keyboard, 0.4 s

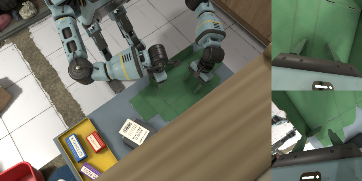R 41 1033 518, 0 100 1, 35 1 -94, 74. L 215 1116 526, -35 90 -25, -58 0 81, 69. Base. Camera 1914, -5 91 41, 100 6 0

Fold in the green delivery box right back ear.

R> d18 s58 i1 e29 z7
